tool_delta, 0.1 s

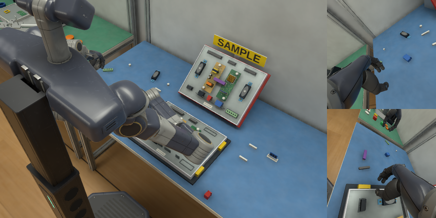R -103 1074 977, 1 100 1, -39 -1 92, 24, tips 15 27 125, 24 66 126, 7 66 125, -10 40 66, -21 39 59. L -340 1027 1251, 0 100 0, -48 0 -88, 40, tips 15 -19 124, 24 -74 125, 7 -74 125, -10 -40 66, -21 -39 59. Base. Camera 1978, 1 73 68, 100 -1 0

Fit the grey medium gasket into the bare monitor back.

R513515499499500482500t500500500i500500500m500500500r500500500l500500500 L500500500500500500501t500500500i500500500m500500500r500500500l500500500 B500500500
